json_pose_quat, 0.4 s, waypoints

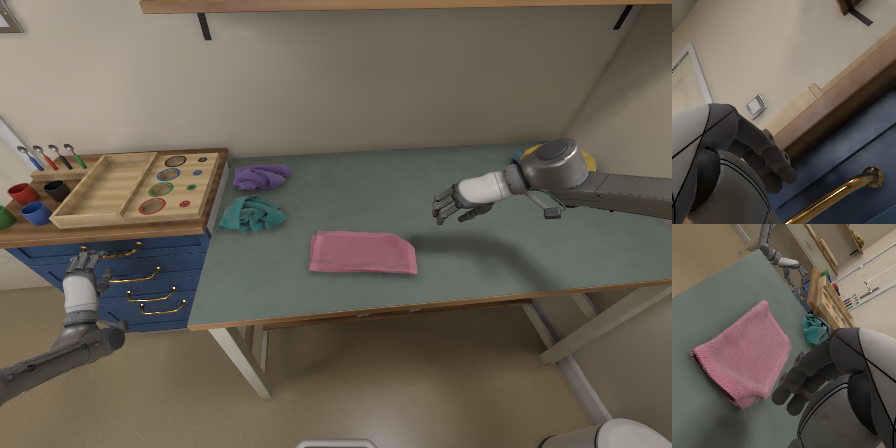R 627 -285 902, 29 15 -95, -7 99 13, 42, tips 14 21 134, 25 80 135, 7 80 135, -11 80 131. L 605 656 741, 92 23 -33, -31 -9 -95, 36, tips 14 -25 134, 25 -77 136, 7 -77 135, -11 -77 131. Base. Head 0 46. Camera 135 1 1392, 69 0 -72, 0 -100 0
{"right": {"position": [0.627, -0.285, 0.902], "rotation": [0.149, -0.026, 0.986, 0.072], "gripper": 0.042, "thumb": [0.014, 0.021, 0.134], "index": [0.025, 0.080, 0.135], "middle": [0.007, 0.080, 0.135], "ring": [-0.011, 0.080, 0.131]}, "left": {"position": [0.605, 0.656, 0.741], "rotation": [0.457, -0.645, 0.497, -0.358], "gripper": 0.036, "thumb": [0.014, -0.025, 0.134], "index": [0.025, -0.077, 0.136], "middle": [0.007, -0.077, 0.135], "ring": [-0.011, -0.077, 0.131]}, "base": [0.000, 0.000, 0.000], "head": [0.001, 0.801]}

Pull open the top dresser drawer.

{"right": {"index": [0.025, 0.079, 0.135]}, "left": {"position": [0.642, 0.665, 0.729], "rotation": [0.460, -0.642, 0.499, -0.356], "thumb": [0.014, -0.024, 0.134], "index": [0.025, -0.077, 0.135], "ring": [-0.011, -0.078, 0.131]}}
